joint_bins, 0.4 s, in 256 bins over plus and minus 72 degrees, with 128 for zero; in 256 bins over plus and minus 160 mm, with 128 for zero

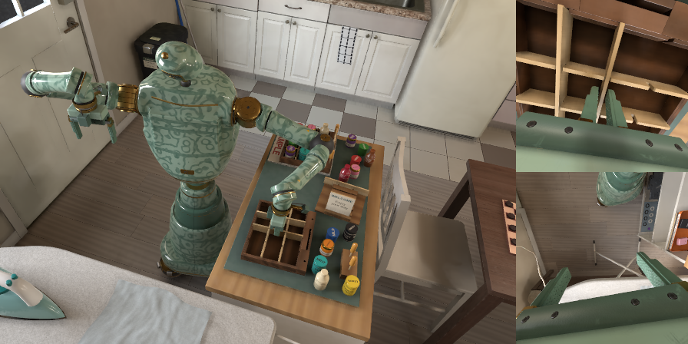R joints 135 56 -89 118 -107 139 -165, 331 -245 337, 0 0 -100, 0 100 0, 110. L joints 63 76 -62 110 115 -108 -31, 408 409 48, 0 1 -100, 99 -14 0, 14. Torso joints 361. Base. Camera 1227 354 1149, -71 -3 -70, -11 99 6

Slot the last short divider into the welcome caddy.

128 128 128 128 128 128 128 255 132 132 130 131 135 122 130 33 128 128 128 128
